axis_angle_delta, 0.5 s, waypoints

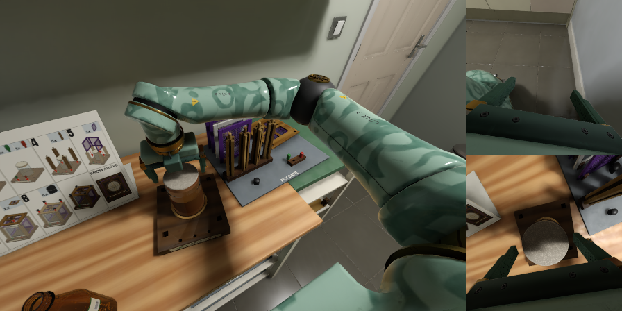R 480 -46 997, 19 -3 -98, -16 -99 0, 110. L -97 336 468, -71 -1 -71, 12 98 -13, 110. Base. Head -27 44. Camera 149 -36 1352, 64 -32 -70, -45 -89 0

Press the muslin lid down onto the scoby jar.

right position: 0.1 0.0 0.6; rotation: 0.14 0.99 0.00 11.1
left position: 0.0 0.0 0.0
